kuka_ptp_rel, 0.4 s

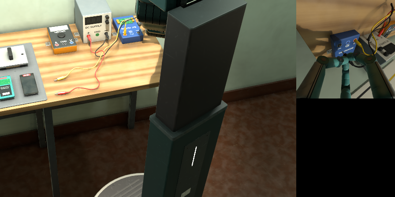R joints 48 40 59 0 -92 -84, 512 -344 91, 57 32 -76, 57 51 64, 0, tips 0 -1 143, 10 6 149, -9 5 149. Torso joints 691. Base. Camera -767 811 1311, 51 -50 -70, -64 -76 8

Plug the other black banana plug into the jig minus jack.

PTP_REL {A1 0.85, A2 0.11, A3 -2.86, A4 2.01, A5 2.21, A6 0.51}
GRIP(13.8)
